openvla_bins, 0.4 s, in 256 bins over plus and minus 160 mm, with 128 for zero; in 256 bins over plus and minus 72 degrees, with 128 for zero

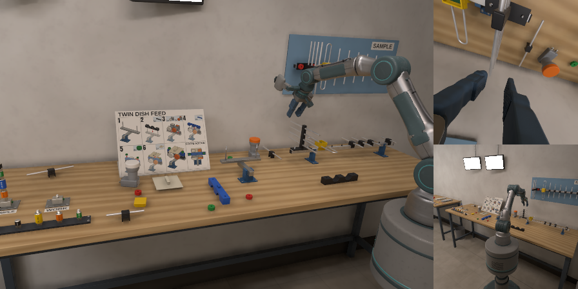R 386 -160 1706, -24 65 72, -94 4 -35, 36. Base. Camera 631, 5 -94 -33

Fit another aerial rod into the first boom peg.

74 168 148 129 128 126 103 128 128 128
